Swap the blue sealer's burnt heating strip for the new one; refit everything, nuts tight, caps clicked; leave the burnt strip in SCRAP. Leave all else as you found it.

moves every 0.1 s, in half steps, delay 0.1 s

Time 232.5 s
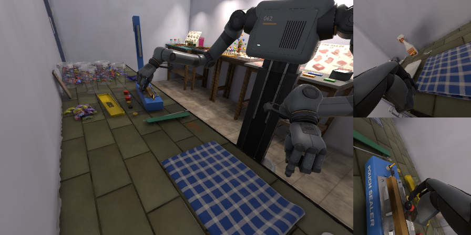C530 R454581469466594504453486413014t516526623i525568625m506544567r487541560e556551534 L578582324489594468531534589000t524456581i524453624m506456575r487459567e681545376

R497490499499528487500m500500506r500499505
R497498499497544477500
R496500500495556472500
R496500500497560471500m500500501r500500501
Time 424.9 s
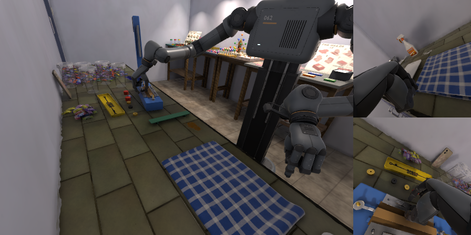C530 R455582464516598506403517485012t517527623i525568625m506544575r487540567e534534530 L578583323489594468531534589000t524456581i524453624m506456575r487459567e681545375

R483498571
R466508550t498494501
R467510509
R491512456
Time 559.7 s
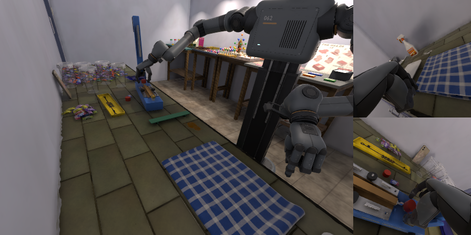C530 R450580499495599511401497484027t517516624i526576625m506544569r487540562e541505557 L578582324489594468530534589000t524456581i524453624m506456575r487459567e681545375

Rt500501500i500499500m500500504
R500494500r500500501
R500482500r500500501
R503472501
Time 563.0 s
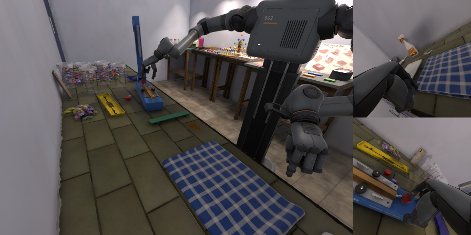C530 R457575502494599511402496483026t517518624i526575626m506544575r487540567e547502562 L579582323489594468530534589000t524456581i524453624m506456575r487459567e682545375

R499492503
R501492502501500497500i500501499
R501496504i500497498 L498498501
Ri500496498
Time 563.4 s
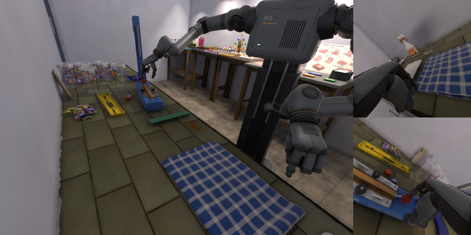C530 R457574502495599511402497483027t517518624i526579626m506544575r487540567e547501562 L579582323489594468530534589000t524456581i524453624m506456575r487459567e682545375

hold
hold
hold
hold
R500506496 L502502499
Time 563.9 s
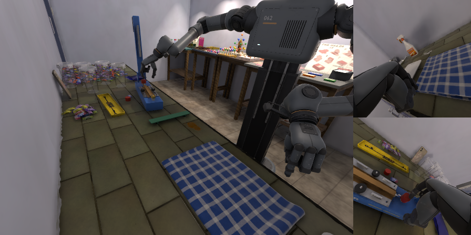C530 R457574503496599512401498483026t517518624i526575625m506544575r487540567e547500562 L578582324489594468530534589000t524456581i524453624m506456575r487459567e681545375

R500514494e494500496
R499520496 L502500499
R500522500
R504530500
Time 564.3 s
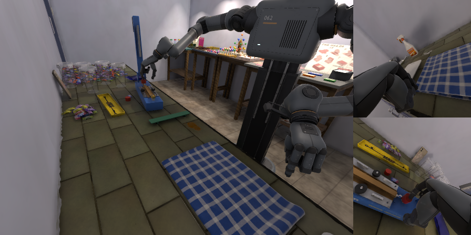C530 R457575502494599511402496483025t517518624i526573624m506544575r487540567e546501561 L579582324489594468530534589000t524456581i524453624m506456575r487459567e681545375

R505538502i500502501
R505544502
R507550501i500503502
R507552501i501504502
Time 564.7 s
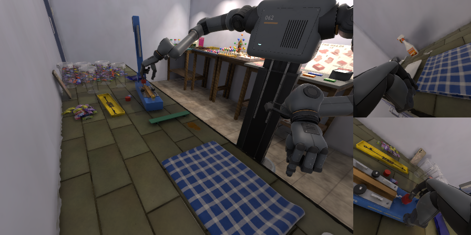C530 R457575502491599511402493483024t517518624i526572623m506544575r487540567e546503562 L579582324488594468530534589000t524456581i524453624m506456575r487459567e681545375

Ri501505503 L493504499
R507550501i501506503 L493504499
Ri501507503
R491508499499500498500t500501500 L491504499 B500500500
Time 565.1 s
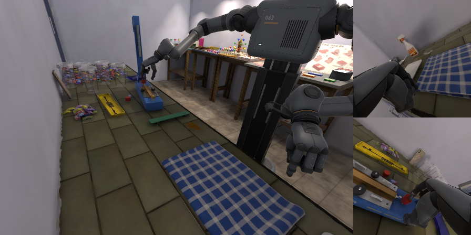C530 R457575502490599510402491484024t517518624i526571624m506544575r487540567e547504562 L579582324488594468530534589000t524456581i524453624m506456575r487459567e681545375

Ri501508502
Ri501507501
Ri501504500
R503510501 L498500501
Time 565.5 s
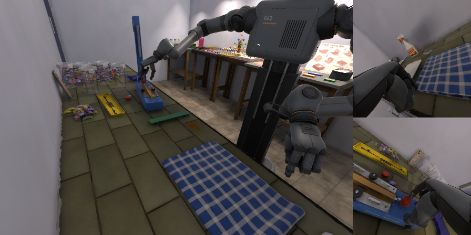C530 R455575502489599509402491484024t517518624i526574626m506544575r487540567e547504562 L579582324489594468530534589000t524456581i524453624m506456575r487459567e682545375

hold
R498508501
R501506502i500503500
R503504503
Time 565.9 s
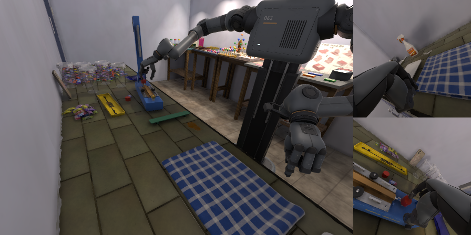C530 R455575502489599509402491484024t517519624i526574625m506544575r487540567e547504562 L578583324489594468531534589000t524456581i524453624m506456575r487459567e681545375

Rt499499500
R506502504
R512500508t500499500i500502500 L500500500
R513496510
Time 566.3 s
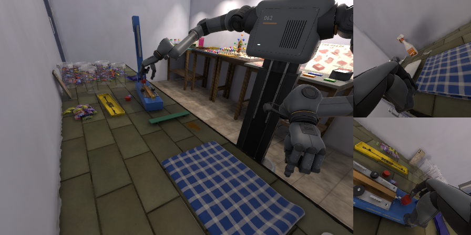C530 R457575503490599510402492484027t517518624i526578625m506544575r487540567e548503563 L578583324489594468531534589000t524456581i524453624m506456575r487459567e681545375

R507492508i500499499 L502500499
R503492501i500498500
Ri500498500
Ri500498500
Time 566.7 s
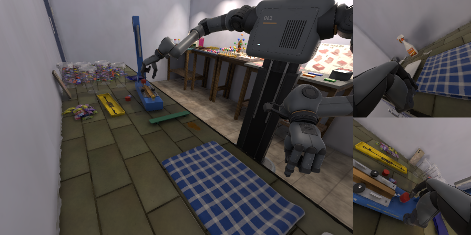C530 R458574504490599510402492484026t517518624i526577625m506544575r487540567e550503564 L578582324489594468531534589000t524456581i524453624m506456575r487459567e681545375

hold
hold
R489500494502500499500
R476500488502500495500
R465500482501498493500
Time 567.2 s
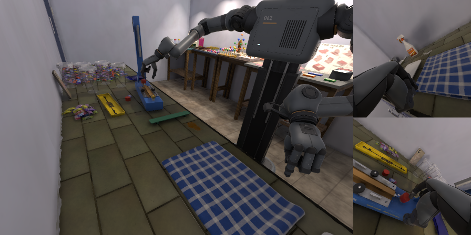C530 R456574503491599511402493484026t517518624i526575625m506544575r487540567e546502562 L578582324489594468531534589000t524456581i524453624m506456575r487459567e681545375

R464502480501498493500t500502500i500498500e458486471
R475512486t500503500e472496479
R487522494i500498500m500500498r500500498
R497528499t500501500m500500501r500501500
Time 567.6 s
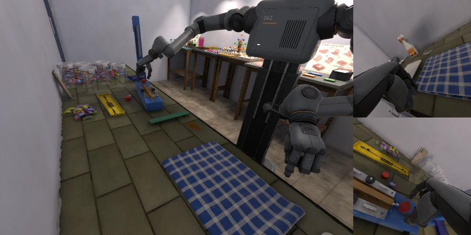C530 R450576500495599512402497483023t517520624i526573625m506544575r487540567e540501557 L578583324489594468531534589000t524456581i524453624m506456575r487459567e681545375

R500526500500500500500t500502500i500497500m500500499r500500499
R500516500t500501500i500499500m500500501r500500501
Rt500503500i500498500m500500499r500499500
Rt499500500i500501500m500500501r500500501 L502500499
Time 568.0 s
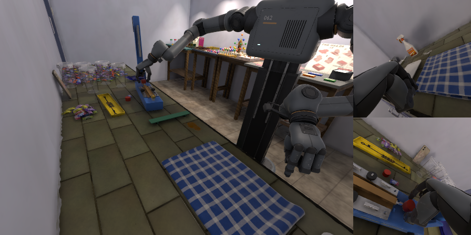C530 R450580500495599512402497483020t517521624i526571625m506544574r487540566e540504556 L578583324489594468531534589000t524456581i524453624m506456575r487459567e681545375

Rt500502500i500498500
Rt500505500i500496500
hold
Rt500502500i500495500
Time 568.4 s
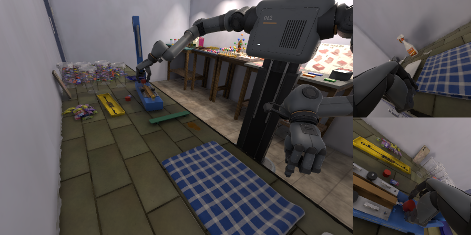C530 R450580500495599512402497483016t517524624i525569625m506544575r487540567e540504556 L578583324489594468531534589000t524456581i524453624m506456575r487459567e681545375

R500500500t500499500i500495500
Ri500495500
Rt500504499i500498499m500500499r500500499
Ri500499499m500500498r500500498
Rm500500497
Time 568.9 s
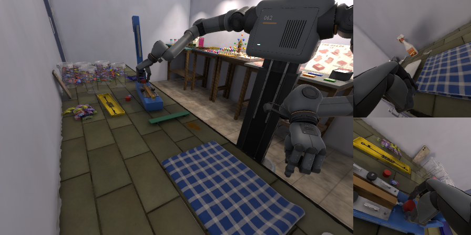C530 R450580500495599512402497483015t517523624i525565625m506544575r487540567e540504556 L578583324489594468531534589000t524456581i524453624m506456575r487459567e681545375

Rr500500498
Rm500500498
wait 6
R500496500
R500492500
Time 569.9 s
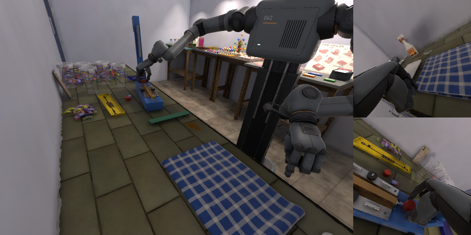C530 R450580500495599512402497483014t517524623i525566625m506544571r487540564e540504557 L578583324489594468531534589000t524456581i524453624m506456575r487459567e681545375

hold
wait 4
Rt500502500i500499500
Rt500501500i500501500
Rt500499500
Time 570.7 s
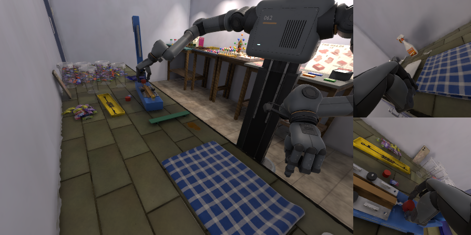C530 R450579500495599512402497483015t516524624i525567625m506544571r487540564e540504557 L578583324489594468531534589000t524456581i524453624m506456575r487459567e681545375

Rt500498500i500502500
Rt500498500i500503500
Rt500497500i500503500
Rt500495500i500506500m500500501r500500501
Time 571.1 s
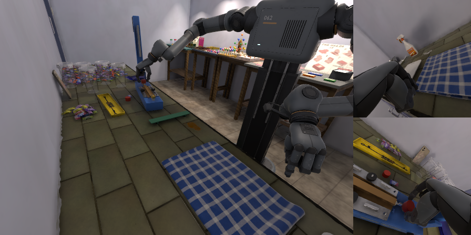C530 R450579500495599512402497483019t516522624i526570625m506544571r487540564e540504557 L578583324489594468531534589000t524456581i524453624m506456575r487459567e681545375

Rm500500502r500500502
Rm500500503
Rr500500502
hold
Rm500500501
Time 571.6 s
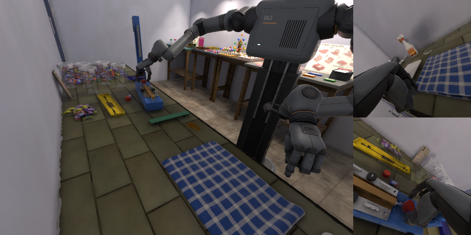C530 R450579500495599512402497483025t516518624i526574625m506544575r487540567e540504557 L578583324489594468531534589000t524456581i524453624m506456575r487459567e681545375

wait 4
R500484500
R500470500
R498462494
R494464485499500498500
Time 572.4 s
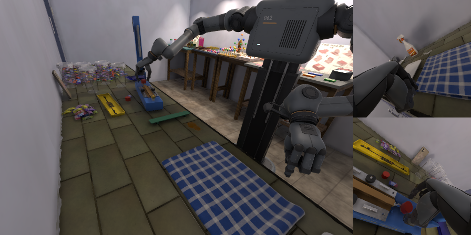C530 R450575500495599512402497483025t516518624i526574625m506544575r487540567e540500557 L578583324489594468531534589000t524456581i524453624m506456575r487459567e681545375

R483482468497500499500
R472506451495500498500
R462526431492500497500
R453534415490500497500
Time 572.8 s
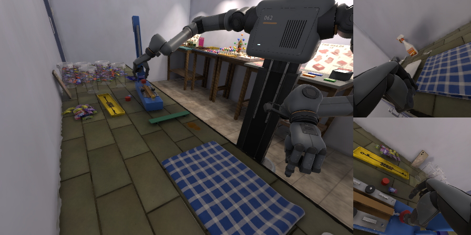C530 R445573492497600509401498483025t516518624i526574625m506544575r487540567e534505551 L578583324489594468531534589000t524456581i524453624m506456575r487459567e681545375

R452538407490500497500
R455538408492500497500
R463540422493500499500
R473544444494500500500
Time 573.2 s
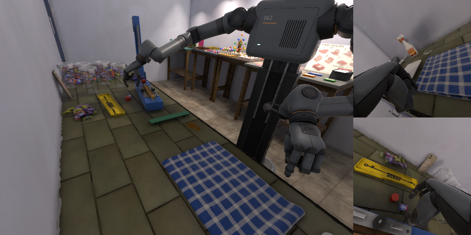C530 R437580475500600503401500484025t516518624i526574625m506544575r487540567e528517538 L578583324489594468531534589000t524456581i524453624m506456575r487459567e681545375

R486542469
R494534490
R500520500
hold
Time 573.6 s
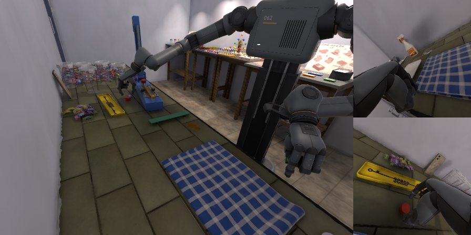C530 R433589466500600501401500483025t516518624i526574625m506544575r487540567e526524527 L578583324489594468531534589000t524456581i524453624m506456575r487459567e681545375

hold
hold
hold
R498508501
R498518501
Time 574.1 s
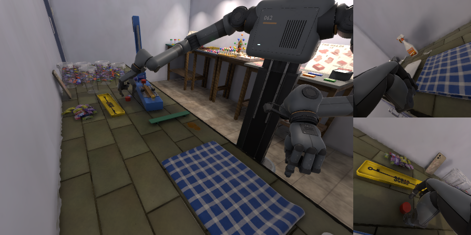C530 R433590467500600500401500484025t516518624i526574625m506544575r487540567e526525528 L578583324489594468531534589000t524456581i524453624m506456575r487459567e681545375

R498526501499500498500
R498528501
R497524499
R498518501t501503500i500498500
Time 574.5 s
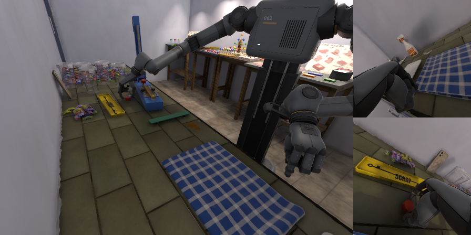C530 R432594467501600500401501484025t516518624i526574625m506544575r487540567e526527525 L578583324489594468531534589000t524456581i524453624m506456575r487459567e681545375

R500512500t501506500i500495500
hold
Rt500505500i499495500
Rt500505500i499495500
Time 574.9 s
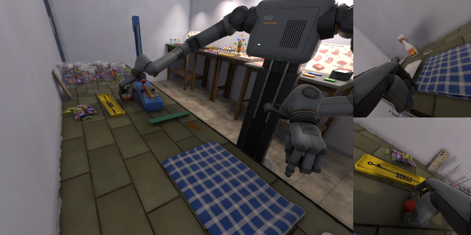C530 R432596467500600500401500484020t517521624i526571625m506544575r487540567e526528524 L578582324489594468531534589000t524456581i524453624m506456575r487459567e681545375

Rt500505500i499495500
R501510502t500506500i499494500
Rt500506500i499494500
R501508502t500506500i499493500
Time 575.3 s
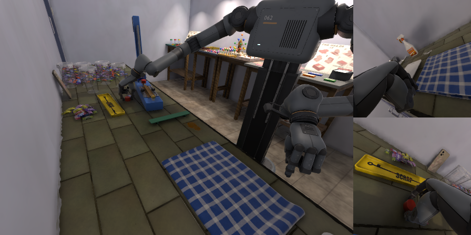C530 R432596467500600500401500484015t516524624i525567625m506544575r487540567e526528524 L578583324489594468531534589000t524456581i524453624m506456575r487459567e681545375

R501500502t501508498i499491498
R503490501t503522493i498477491m500500497r500500498e497488510
R503480501t505535485i497466482r500500497
R500474500t506539482i497463479m500500497
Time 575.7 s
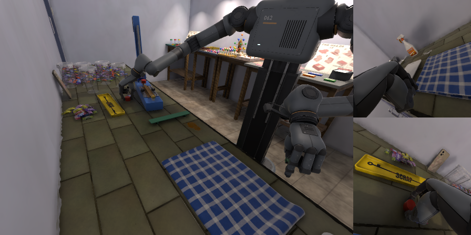C530 R432595467500600500401500483011t515526624i525564625m506544573r487540566e526526526 L578583324489594468531534589000t524456581i524453624m506456575r487459567e681545375

R500482500t508540482i497463479m500500497r500500497
R500494500m500500497r500500497
Rt513538483m500500497r500500497
Rm500500497r500500497
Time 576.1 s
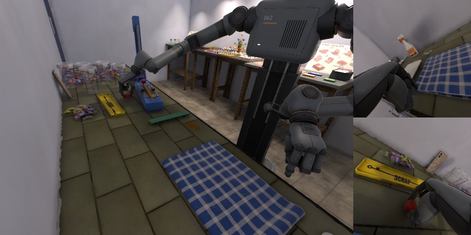C530 R432592467500600500401500484009t509529623i525563625m506544570r487540562e525525526 L578583324489594468531534589000t524456581i524453624m506456575r487459567e681545375

hold
Rt514539483m500500497r500501497
hold
Rt515539482i497463479m500500497r500501498
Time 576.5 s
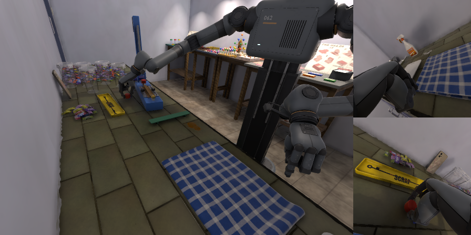C530 R432592467500600500401500484009t510528623i525563625m506544566r487541558e525525526 L578583324489594468531534589000t524456581i524453624m506456575r487459567e681545375

R500498500
R502484499
R507468497m500501499r500501499 L500500500
R528458484
